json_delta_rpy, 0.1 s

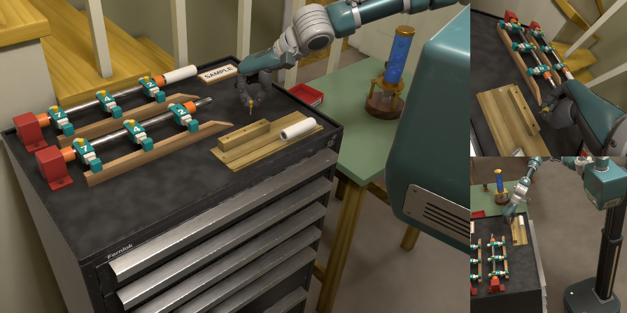R 528 -243 88, 5 1 -100, 95 30 5, 2, tips 15 37 124, 24 54 125, 6 56 126, -10 42 56, -22 41 51. Base. Camera 18 472 651, 47 -61 -64, -78 -63 2

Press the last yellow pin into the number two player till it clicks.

{"arm": {"position": {"x": 20.1, "y": 12.9, "z": 1.8}, "grip": 0.00}}
